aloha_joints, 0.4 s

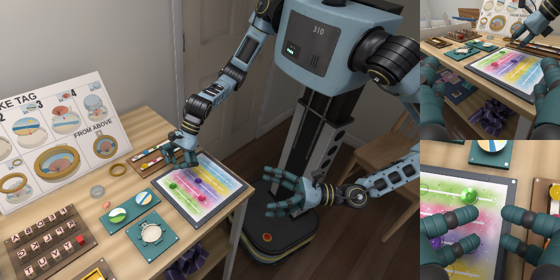R joints 24 5 -37 85 10 -65 104, 571 -8 863, 55 25 -80, 42 -91 0, 21, tips 19 -18 109, 19 18 109, -19 19 109, -19 -19 109. L joints -47 36 7 116 -24 29 139, 383 241 924, 82 -57 -7, -57 -82 -2, 112, tips 19 66 131, 19 -66 131, -19 -66 131, -19 66 131. Torso joints 758. Base. Camera 762 541 1500, -38 -64 -66, -88 48 4
[-0.820, 0.633, 0.119, 2.021, -0.425, 0.511, 2.433, 1.00, 0.019, 0.066, 0.131, 0.019, -0.066, 0.131, -0.019, -0.066, 0.131, -0.019, 0.066, 0.131, 0.421, 0.084, -0.653, 1.486, 0.174, -1.138, 1.810, 0.18, 0.019, -0.018, 0.109, 0.019, 0.018, 0.109, -0.019, 0.019, 0.109, -0.019, -0.019, 0.109, 0.758, 0.000, 0.000, 0.000]

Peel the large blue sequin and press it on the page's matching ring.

[-0.822, 0.634, 0.120, 2.022, -0.424, 0.511, 2.434, 1.00, 0.019, 0.066, 0.131, 0.019, -0.066, 0.131, -0.019, -0.066, 0.131, -0.019, 0.066, 0.131, 0.463, 0.170, -0.514, 1.399, 0.191, -1.072, 1.842, 0.18, 0.019, -0.018, 0.109, 0.019, 0.018, 0.109, -0.019, 0.018, 0.109, -0.019, -0.019, 0.109, 0.757, 0.000, 0.000, 0.000]
